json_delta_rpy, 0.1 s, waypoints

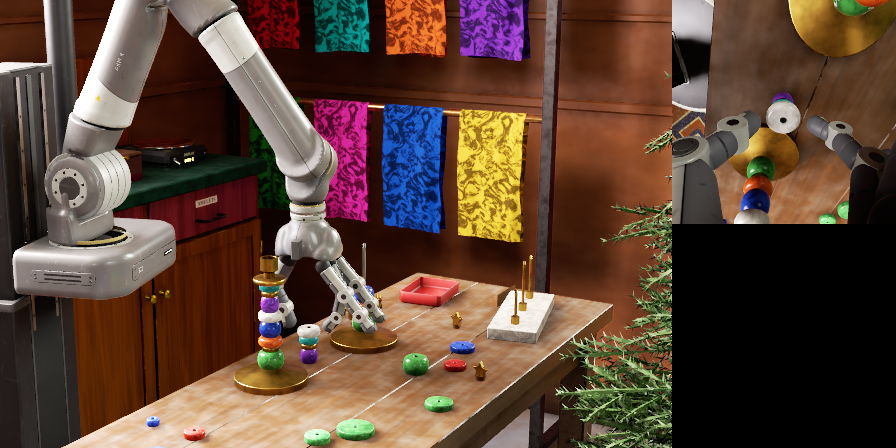R 465 -10 80, 0 0 -100, 100 -8 0, 48, tips 0 -37 176, 30 116 164, 0 35 178, -30 117 163. Camera 934 -1740 669, -23 95 -23, 97 24 0

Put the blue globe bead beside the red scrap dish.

{"arm": {"position": {"x": 14.7, "y": 24.2, "z": 70.0}, "rotation": {"roll": 0.0, "pitch": 0.1, "yaw": 0.0}, "grip": 0.30, "thumb": {"thumb_x": 0.0, "thumb_y": 0.2, "thumb_z": -0.1}, "index": {"index_x": 0.0, "index_y": 8.4, "index_z": -7.0}, "middle": {"middle_x": 0.0, "middle_y": -1.0, "middle_z": 0.0}, "ring": {"ring_x": 0.0, "ring_y": 6.3, "ring_z": -5.1}}}
